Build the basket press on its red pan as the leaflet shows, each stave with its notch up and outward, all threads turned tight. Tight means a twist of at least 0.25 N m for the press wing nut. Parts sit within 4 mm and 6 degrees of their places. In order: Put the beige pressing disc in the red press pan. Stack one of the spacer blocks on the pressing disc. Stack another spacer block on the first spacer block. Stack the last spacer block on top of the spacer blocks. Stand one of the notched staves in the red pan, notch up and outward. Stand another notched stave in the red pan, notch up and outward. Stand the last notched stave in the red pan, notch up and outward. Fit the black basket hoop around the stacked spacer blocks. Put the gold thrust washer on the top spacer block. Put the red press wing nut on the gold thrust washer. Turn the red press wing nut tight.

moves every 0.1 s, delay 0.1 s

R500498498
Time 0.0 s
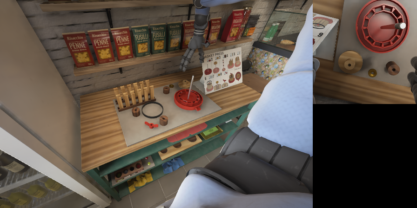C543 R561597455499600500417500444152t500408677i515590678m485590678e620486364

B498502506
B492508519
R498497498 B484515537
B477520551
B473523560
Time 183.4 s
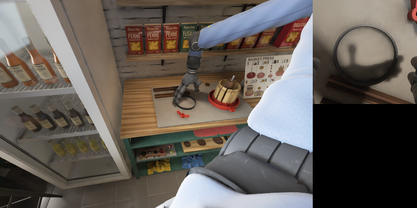C543 R553640425500600500410500455152t500408677i515591678m485590678e628500367

R499519499
R499520499
R499519498
R500516498
R500509499
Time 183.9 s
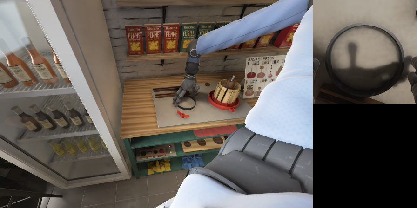C543 R552651425500600500410500456152t500408677i515591678m485590678e626505371

R500502499
hold
hold
Rt500503500i500497500m500498500
Rt500511500i500489500m500489500
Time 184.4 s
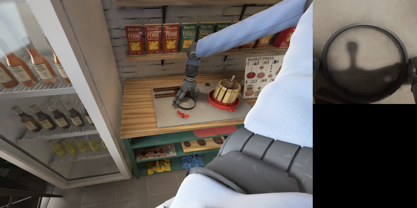C543 R552653425500600500410500456152t500409677i515590678m485590678e626506371

Rt500503501i500498501m500498501
Rt500506502i500496501m500496501
Rt500508503i500495502m500495502
Rt500511503i500491502m500492502
R500498499
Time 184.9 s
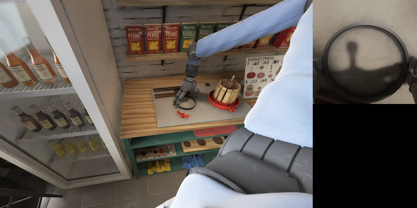C543 R552652425500600500410500456144t500417679i515583679m485583680e626506371

R500489499t500507501m500494501
R501478499
R507465499t500507501e514499487
R514456499t500509501i500493501m500494501e520498481
R518454500e519493479
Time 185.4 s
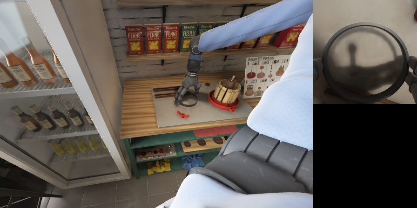C543 R556640425500600500410500455143t500417678i515583679m485582679e632503364

R521455501e511481478
R523455501e507476477
R526454501e509478476
R530454501e511481475
R536454501e510481473
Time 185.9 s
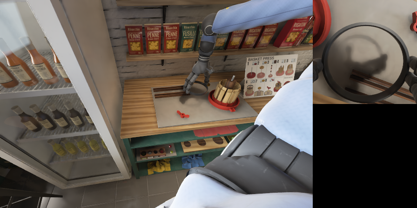C543 R569617427499600501411500455142t500418677i515583679m485582679e639493350

R540455501e509481472
R544458502e508482473
R548463503e507483475
R552471503e506486477
R556478503500501499500e505489480
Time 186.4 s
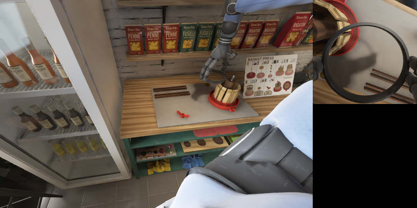C543 R594598428499600501411500455142t500418677i515583679m485582679e645483334

R557488503e497482483
R557496503e493481488
R547499502e496490494
R534500501
R519499500
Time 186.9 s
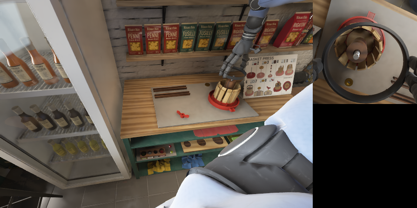C543 R620596430499600500410499456142t500418677i515583679m485582679e644477326

R507498499
R500497499
hold
hold
R500505498
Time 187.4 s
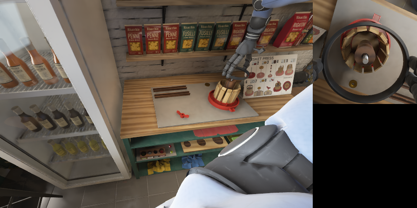C543 R622596430500600500410500456142t500418677i515583679m485582679e644476325

R500516498
R500527499
R501534499
R500533499
R500526498
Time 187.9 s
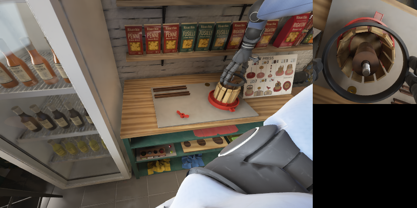C543 R622612431500600500410500456142t500418677i515583679m485582679e648485329

R500517497
R499512498
R499509499
R500509499
R500506498
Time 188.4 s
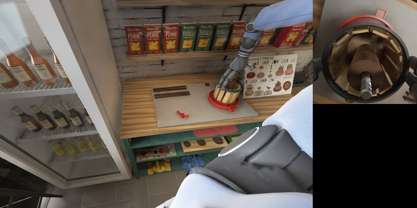C543 R622620431500600500410500456142t500418677i515583679m485582679e650489332

hold
hold
hold
hold
R500499499t500509502i500492502
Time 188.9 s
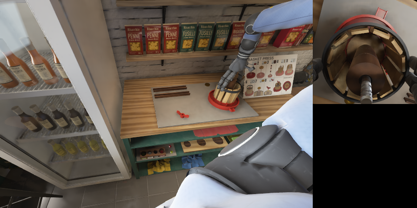C543 R622621431500600500410500456143t500418677i515583678m485582679e650490332

Rt500507502i500494502m500496501
Rt500501502i500498502m500500501
Rt500495501i500504501m500502501
Ri500506500m500502501
Rt500492498m500504499
Ri500503499m500506499
Rt500496499
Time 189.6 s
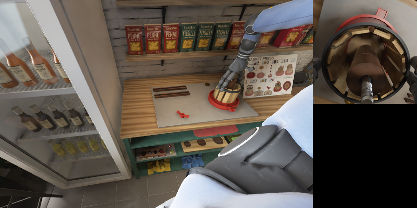C543 R622621430500600500410500456152t500409677i515589679m485588679e650490332

hold
Rt500503501i500498500m500498500
R499494499t500512500i500490500m500489500
R499487499i500489500m500488500
R500478498t500510499i500490499m500490499
R500472498t500500501i500501500m500502500
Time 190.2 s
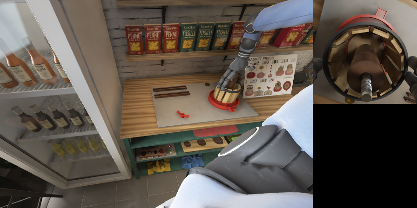C543 R622618430500600500410500456141t500418677i515581678m485581678e649487330

R499472500t500503502i500498501m500498501
R498475503500501500500t500504501i500496501m500496501
R498482508500502500500t500503499i500494500m500494500
R497489511500503500500t500509498i500490499m500491499
R496497517500505500500t500508499i500491499m500491499
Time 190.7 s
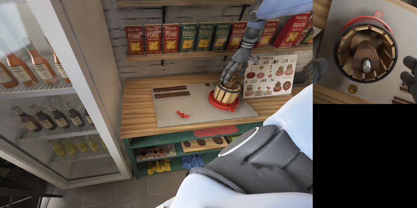C543 R622606433500600501409500458130t500423678i515575679m485575679e646483331

R494502524500506500500t500508499i500490499m500490499
R492508530500507500500t500506500i500489500m500489500e487515534
R491512534500507500500t500506500i500488500m500488500
R491514535501508500500t500506500i500487500m500488500
R491516534501508500500t500507500i500488500m500488500e489528536
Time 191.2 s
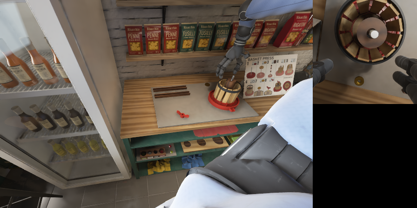C543 R618610449500600499405500469101t500435677i515558678m485559678e640490347

R492516531501507500500t500508500i500488496m500488497e489528534
R493517528501506500500t500509500i500488491m500488492e487524531
R493518526501506500500t500509500i500487485m500488487
R493520525501506500500t500509500m500489485
R493522524501505500500t500511493m500496493
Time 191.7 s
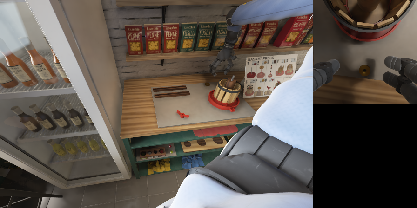C543 R615621465500600499402500482069t500447677i515538666m485539668e632500363

R494525523502505500500t500512489i500498496m500497495
R495528522502505499500t500512484e479516526
R495530520501505500500t500509493i500498498m500498497e477516526
R494531517501504500500t500504503i500496498m500496498
R496530513501503500500t500499501i500500499m500500499
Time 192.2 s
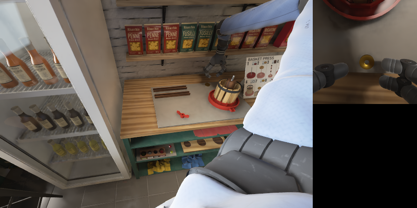C543 R612637478500600499400500492047t500464663i515534660m485533660e621508376

R498526509502502500500t500500495m500501500
R499519504t500500496i500499500m500499500
R499512500t500500497i500501500m500501500
R499505499t500500498
hold
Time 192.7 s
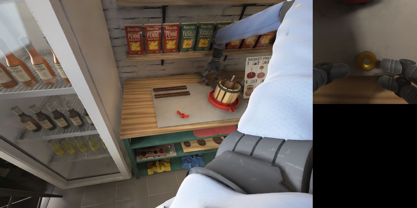C543 R611649482500600500400500494046t500464661i515533659m485533660e619514379

Ri500501501
Rt500500499
hold
hold
R500497498
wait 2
R499499498
R499507498
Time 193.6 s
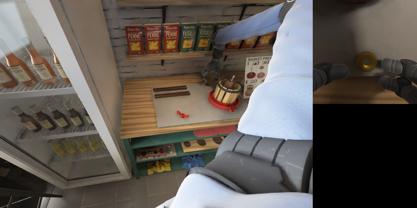C543 R611649482500600500400500494047t500464659i515534660m485534660e619514379

R499515498
R500518498
R500515499
R500508498
hold
